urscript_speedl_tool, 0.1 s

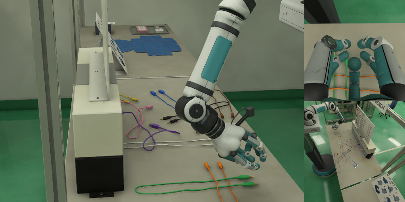R 294 614 1169, 75 66 9, -46 61 -64, 28, tips 0 -25 147, 23 -8 147, 12 16 147, 13 -17 93, -20 -6 146. Base. Camera 716, 0 35 94, 100 0 0

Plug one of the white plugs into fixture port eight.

speedl(in_tool([0.002, 0.003, 0.001, 0.00, 0.00, 0.00]), a=5)
rq_move(209)
set_thumb([0.000, 0.000, 0.000])
set_index([0.000, 0.000, 0.000])
set_middle([0.000, 0.000, 0.000])
set_ring([0.000, 0.000, 0.000])
set_little([0.000, 0.000, 0.000])
set_base([0.019, -0.102, 0.00])
